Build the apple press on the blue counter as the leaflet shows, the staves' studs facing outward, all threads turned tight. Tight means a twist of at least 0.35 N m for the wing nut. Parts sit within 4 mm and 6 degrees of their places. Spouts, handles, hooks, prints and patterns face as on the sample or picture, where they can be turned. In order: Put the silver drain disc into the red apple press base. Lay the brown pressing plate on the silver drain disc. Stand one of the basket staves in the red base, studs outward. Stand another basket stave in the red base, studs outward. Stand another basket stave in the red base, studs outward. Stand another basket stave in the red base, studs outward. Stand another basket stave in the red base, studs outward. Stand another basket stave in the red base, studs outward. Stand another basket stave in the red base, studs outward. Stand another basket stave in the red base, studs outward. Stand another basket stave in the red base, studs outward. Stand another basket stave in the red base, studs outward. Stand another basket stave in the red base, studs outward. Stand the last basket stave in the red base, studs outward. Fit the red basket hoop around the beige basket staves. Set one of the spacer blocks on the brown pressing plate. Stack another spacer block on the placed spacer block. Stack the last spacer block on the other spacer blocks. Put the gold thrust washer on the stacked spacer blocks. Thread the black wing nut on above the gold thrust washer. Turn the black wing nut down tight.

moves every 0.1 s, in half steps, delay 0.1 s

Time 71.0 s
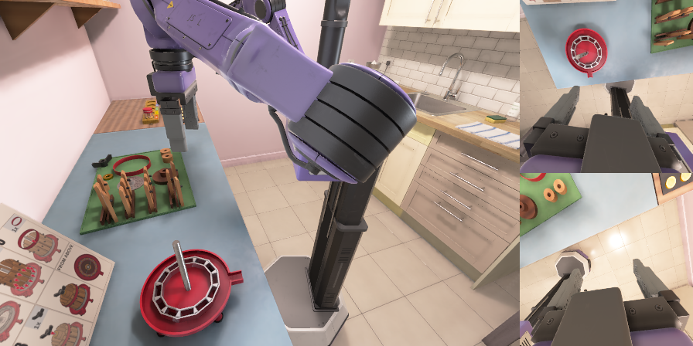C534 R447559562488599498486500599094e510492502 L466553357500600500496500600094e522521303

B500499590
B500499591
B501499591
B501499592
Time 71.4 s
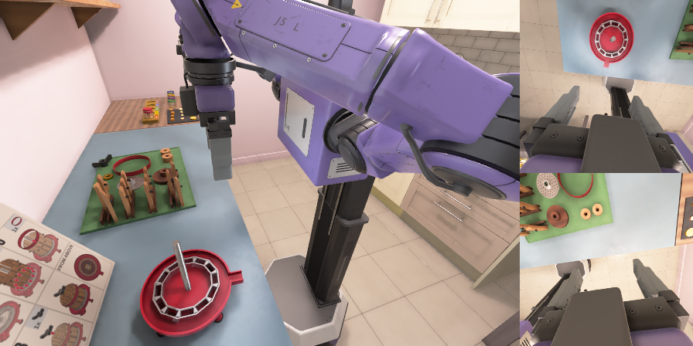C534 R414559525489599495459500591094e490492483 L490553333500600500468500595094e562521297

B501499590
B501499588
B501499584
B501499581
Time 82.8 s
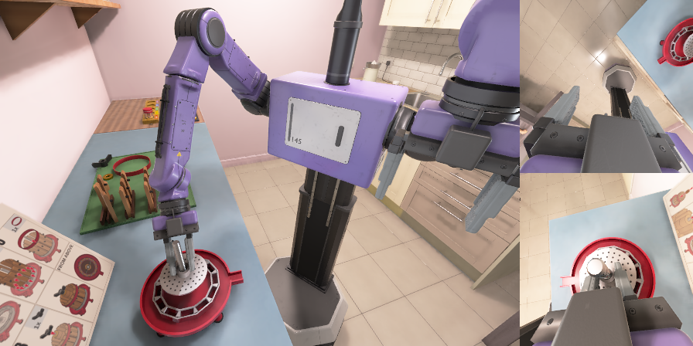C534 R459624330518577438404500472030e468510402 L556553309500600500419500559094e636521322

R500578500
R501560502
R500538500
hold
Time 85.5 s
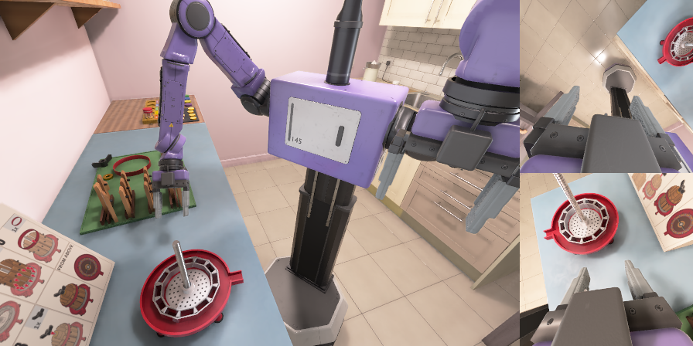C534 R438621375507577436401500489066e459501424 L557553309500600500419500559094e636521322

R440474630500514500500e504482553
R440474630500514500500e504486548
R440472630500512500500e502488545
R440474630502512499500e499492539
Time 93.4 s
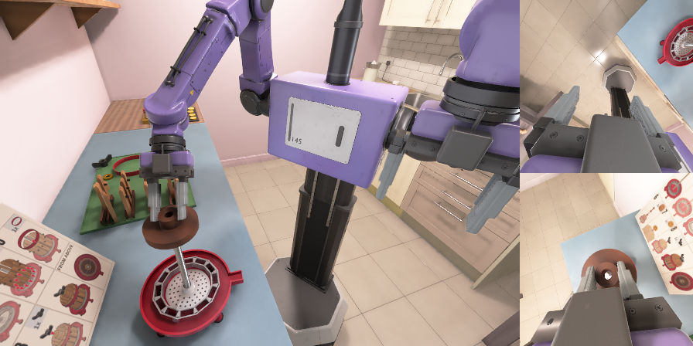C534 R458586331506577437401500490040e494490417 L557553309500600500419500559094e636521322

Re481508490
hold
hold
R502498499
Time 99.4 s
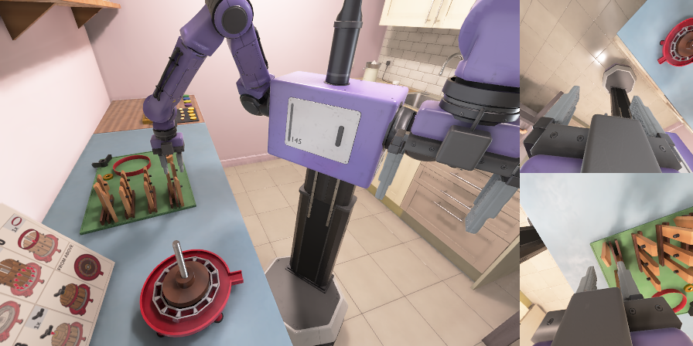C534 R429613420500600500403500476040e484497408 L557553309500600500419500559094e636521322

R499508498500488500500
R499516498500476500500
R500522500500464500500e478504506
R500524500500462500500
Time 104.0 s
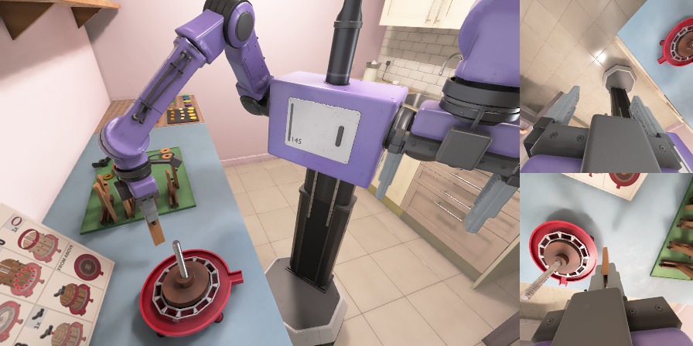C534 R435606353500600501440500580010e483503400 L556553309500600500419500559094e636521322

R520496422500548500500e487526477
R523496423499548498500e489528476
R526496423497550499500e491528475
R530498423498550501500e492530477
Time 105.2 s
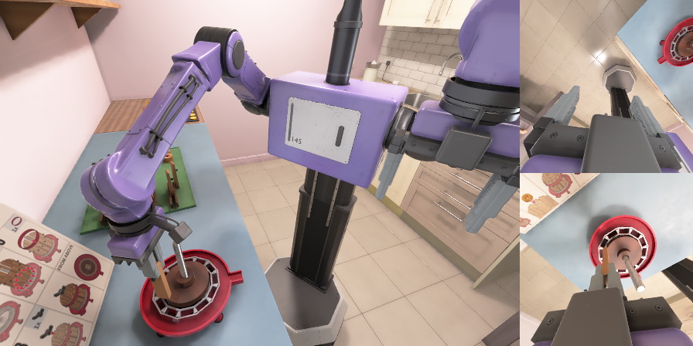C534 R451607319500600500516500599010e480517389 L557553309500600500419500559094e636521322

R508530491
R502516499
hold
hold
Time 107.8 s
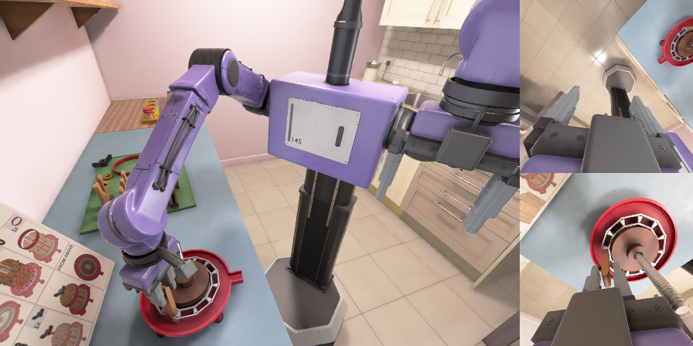C534 R454620315500600499528501596025e477525386 L556553309500600500419500559094e636521322

hold
hold
hold
R500472500
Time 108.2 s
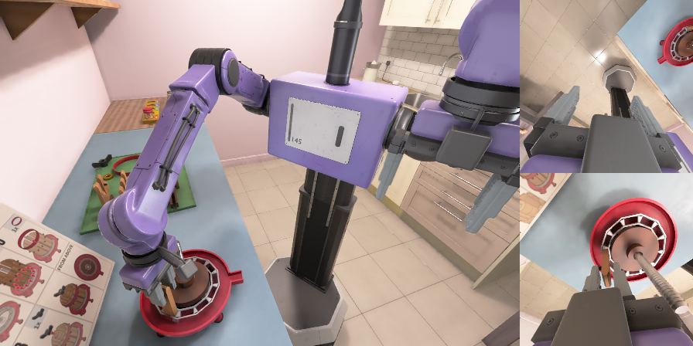C534 R454620315500600499528501596025e477525386 L556553309500600500419500559094e636521322

R501442502500502500500
R496404509500508500500
R489388525500516500500
R473392554500524500500
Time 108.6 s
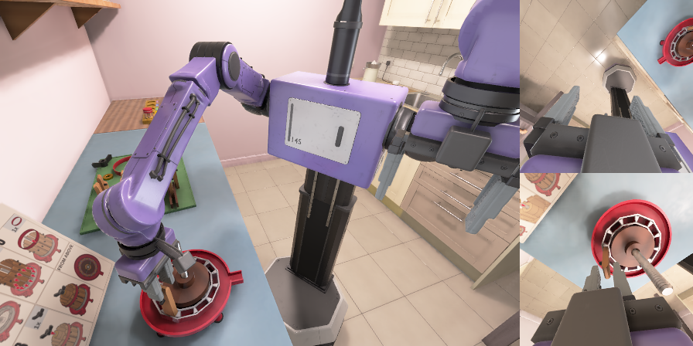C534 R454610316500600499530501595025e478518389 L556553309500600500419500559094e636521322

R458412581500528500515
R447446606502530499500
R439472619502530499500
R436498626502530499500
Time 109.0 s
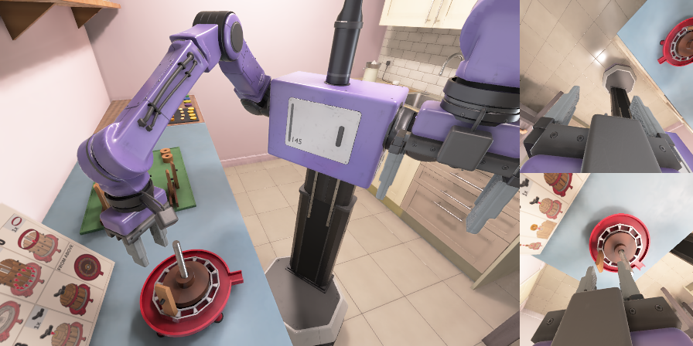C534 R447596329500600499544501590040e478505400 L557553309500600500419500559094e636521322

R435510629502530499500e478454567
R437520628502530499500e476464564
R437520628502530499500e474470560
R436522626502530499500
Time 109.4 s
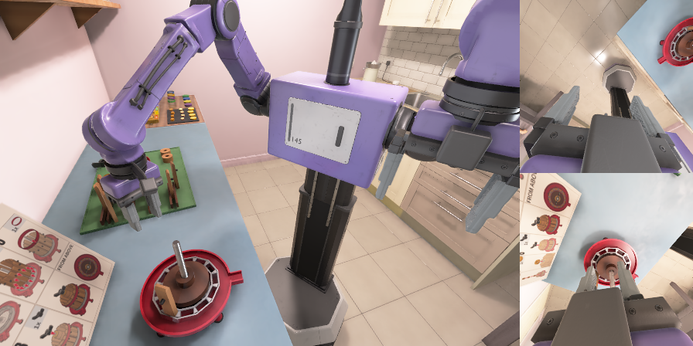C534 R437597349500600499559501581040e475498412 L557553309500600500419500559094e636521322

R436522626500530500500
R436522626501530502500
R437522625501530502500
R437522625503530501500
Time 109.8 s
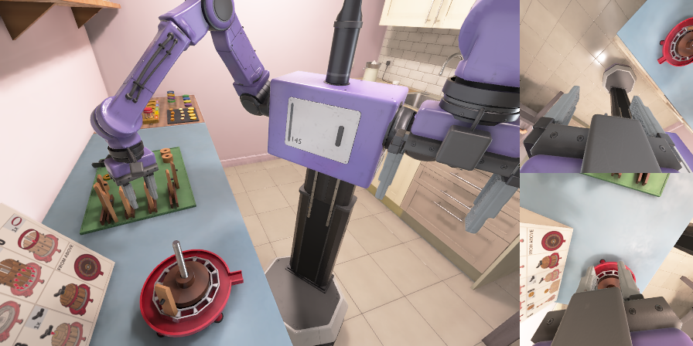C534 R426601370500600499572501569040e471495420 L556553309500600500419500559094e636521322

R437522625502530499500
R437522625502530499500
R436522626500530500500e467502551
R437526625501530502500e464506550
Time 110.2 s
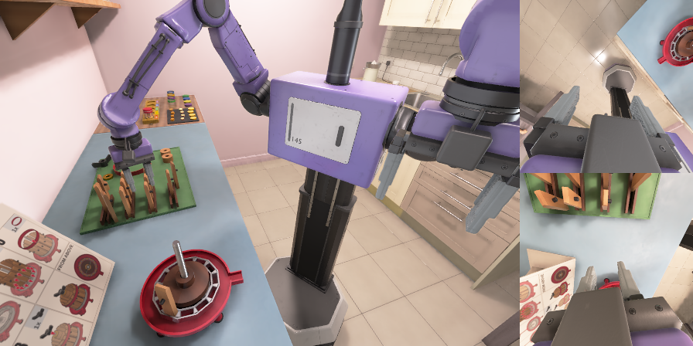C534 R415605391501600499583500556040e466494428 L556553309500600500419500559094e636521322

R439532619501528502500
R453540596503524501500
R466542565503518501500
R482532533503512501500
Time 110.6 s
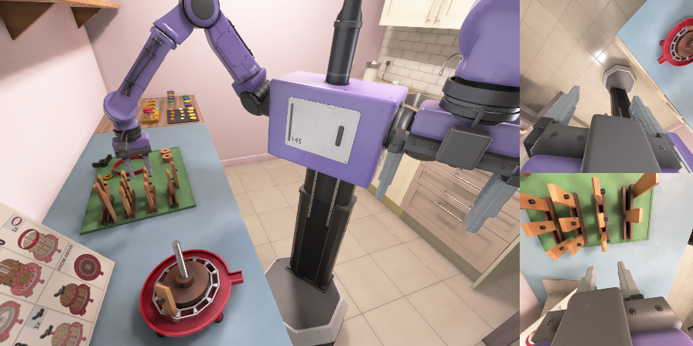C534 R407609408500600499590500543040e461496434 L556553309500600500419500559094e636521322

R492518514
hold
hold
hold
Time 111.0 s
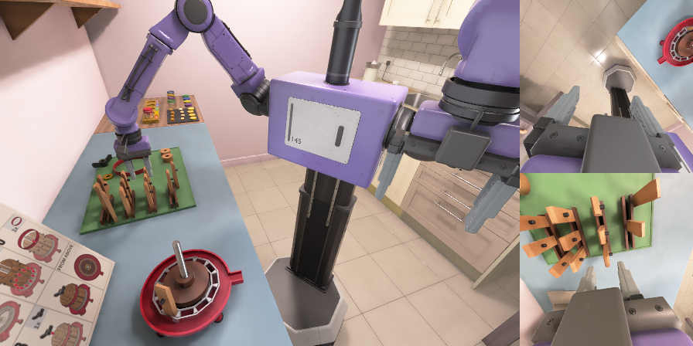C534 R404614412500600500592500538040e458498434 L556553309500600500419500559094e636521322

hold
R500524500
R502546499499502498500
R502566499
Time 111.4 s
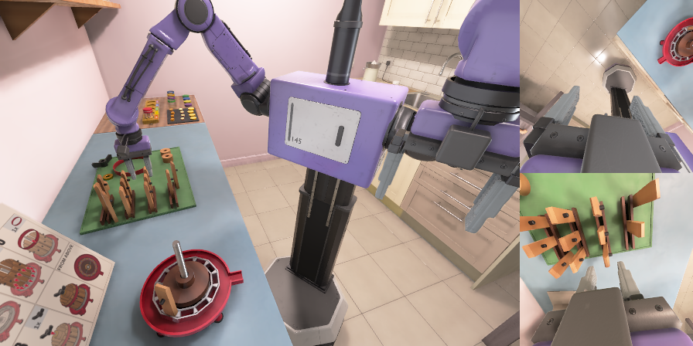C534 R404615413500600500592500538040e457499433 L557553309500600500419500559094e636521322

R499568498
R500558500498500501500
R500544500498500501487
R500526500
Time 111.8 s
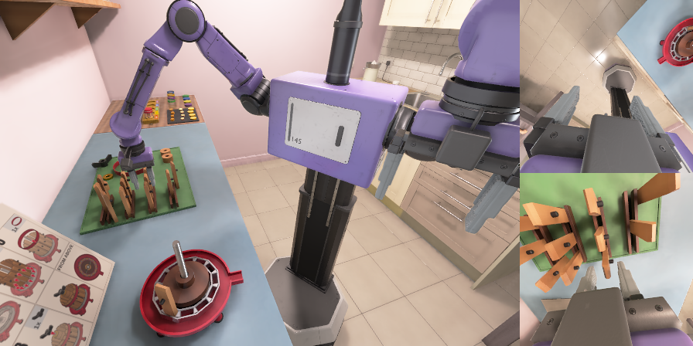C534 R404626412501600500593499538035e451505431 L556553309500600500419500559094e636521322

R502514499
hold
hold
R500500500
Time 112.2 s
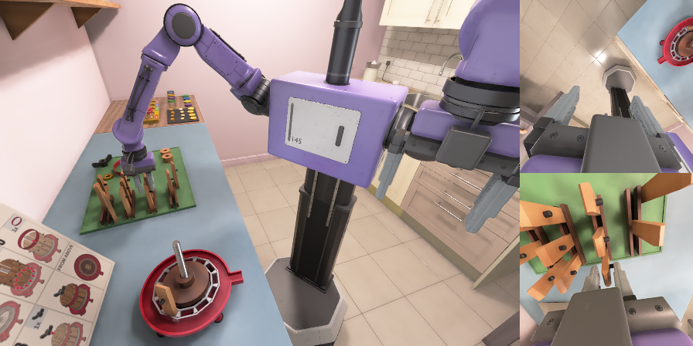C534 R404628412500600499593500538027e451506431 L556553309500600500419500559094e636521322

R500500500500500500473
hold
hold
hold
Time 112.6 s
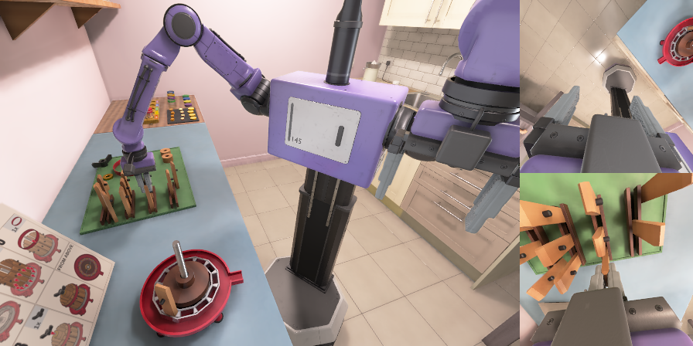C534 R404628412500600499593500538010e450506431 L556553309500600500419500559094e636521322

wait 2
R500472500
R502446499500498500500
R505432493500484500500
R510440485500468500500e527470524
R515456473500456500500
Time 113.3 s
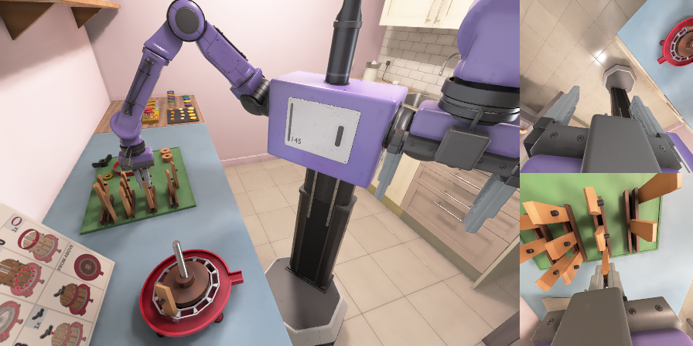C534 R405621412500600499591500542010e455501433 L556553309500600500419500559094e636521322

R516470463500452500500
R518480458500450500500
R520486454500450500500
R521490451500450500500
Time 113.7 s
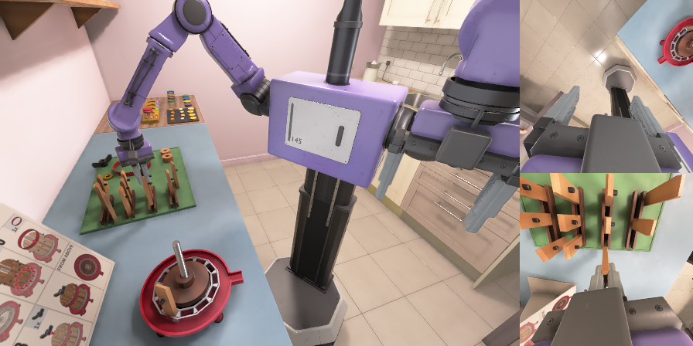C534 R407616406500600499576500565010e457499435 L556553309500600500419500559094e636521322

R522492453500450500500
R522494453500450500500
R522494453499450498500
R521494451499450498500
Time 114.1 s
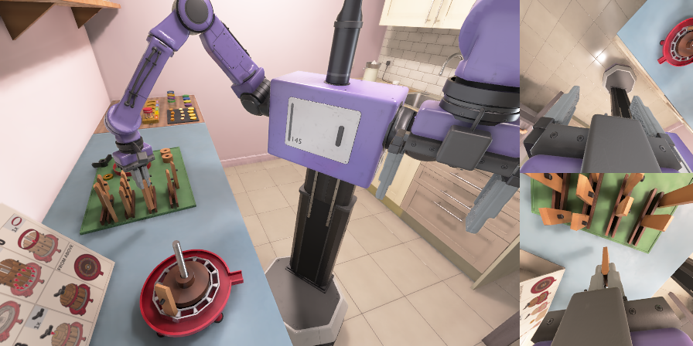C534 R411614399500600500557500582010e457499434 L557553309500600500419500559094e636521322

R521494451500450500500e493506499
R522494453500450500500
R522494453500452500500
R522494453500452500500
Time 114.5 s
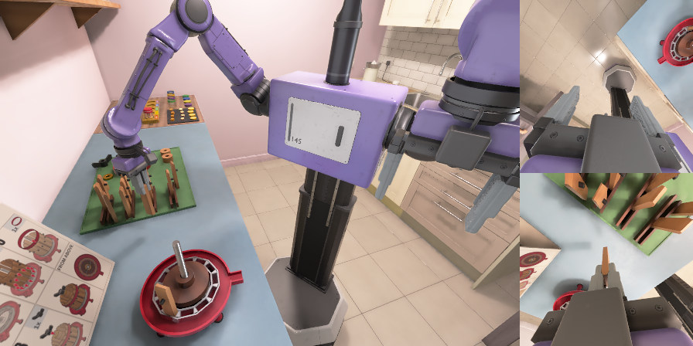C534 R415613390501600500528500596010e456500433 L556553309500600500419500559094e636521322

R522494453500450500500
R521494451498450501500
R521494451500450500500
R522494453500450500500
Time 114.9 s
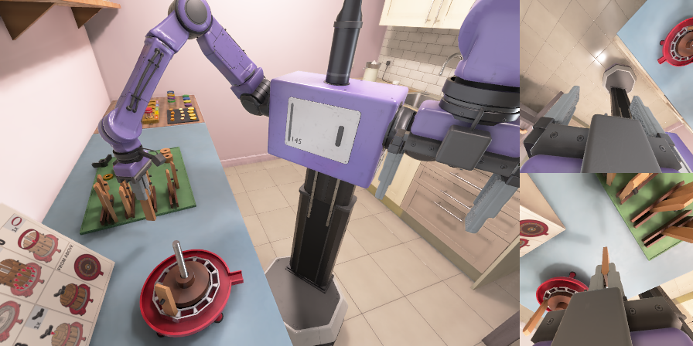C534 R418613383500600500503500600010e456501432 L556553309500600500419500559094e636521322

R522494453500450500500
R522494453499450498500
R521494451499450498500
R522494453500450500500e488516491
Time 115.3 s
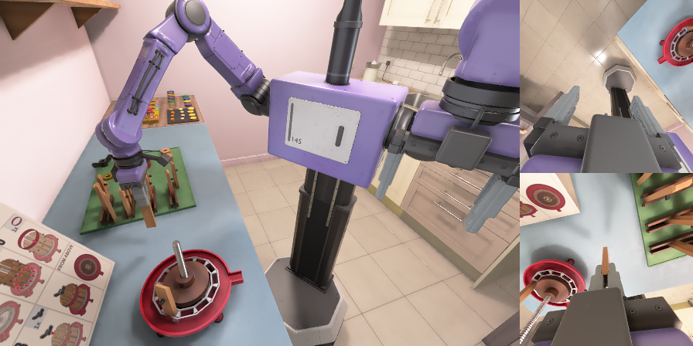C534 R422611374501600500471500596010e454503429 L556553309500600500419500559094e636521322

R522494453498450501500
R522494453498450501500
R521494451498452501500
R521494451500450500500
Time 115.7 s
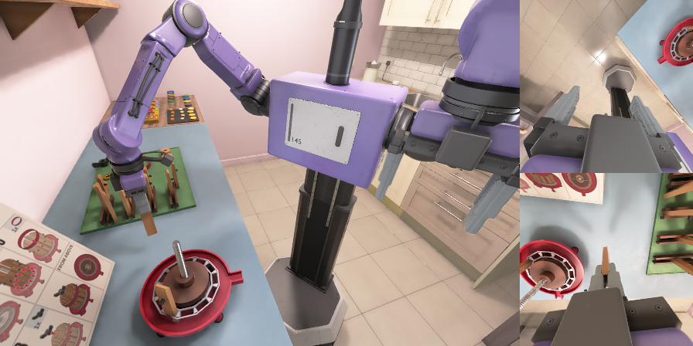C534 R425610366500600500445500584010e453505427 L556553309500600500419500559094e636521322

R522494453500450500500
R522494453500450500500
R522494453500450500500
R522494453500450500500
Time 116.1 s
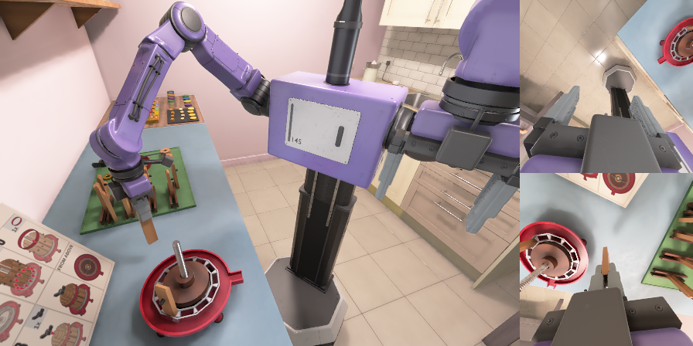C534 R428610360500600500426500567010e452507425 L556553309500600500419500559094e636521322

R522494453500450500500
R522494453500452500500
R521494451500452500500e490522478
R521494451498450501500
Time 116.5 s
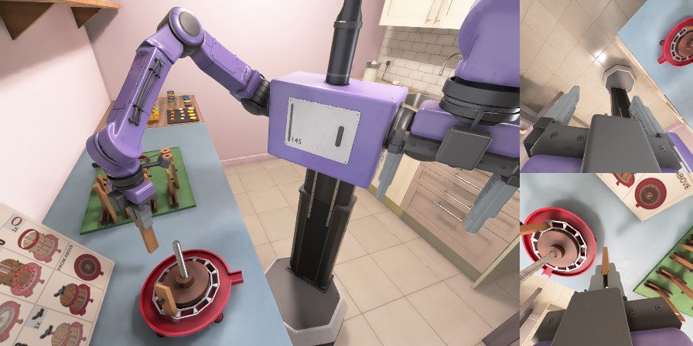C534 R432609352500600501410500543010e451510420 L556553309500600500419500559094e636521322

R521496451497450499500
R522496453497450499500
R522494453500450500500
R524494452500450500500
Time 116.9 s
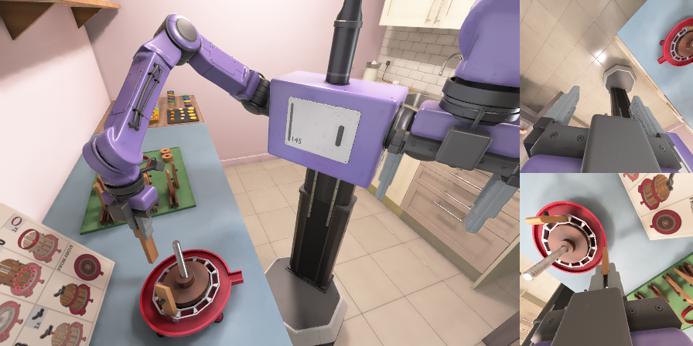C534 R435608344500600500401500516010e450514417 L556553309500600500419500559094e636521322

R524494452500450500500
R521494451500450500500
R522494453500450500500
R520494454500450500500
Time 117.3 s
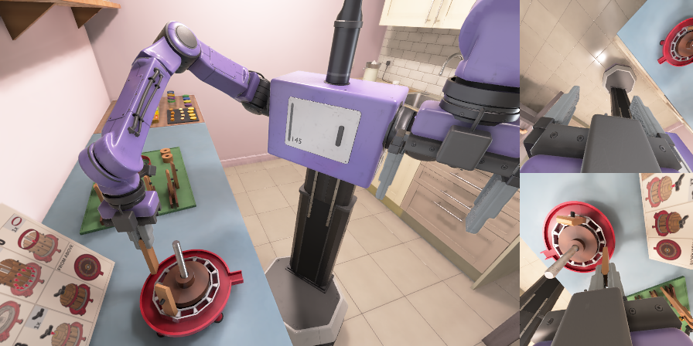C534 R440607335500600500401500483010e451519410 L557553309500600500419500559094e636521322

R522496453498452501500
R521498451498452501500
R522502453498450501500
R520510454500450500500
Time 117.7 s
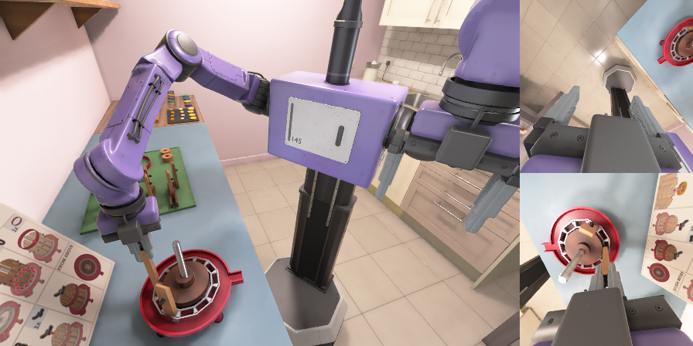C534 R443606328500600500409500459010e452522406 L556553309500600500419500559094e636521322

R519520460500452500500e503542469
R514530472500462500500e500540475
R507532484500472500500
R502526495
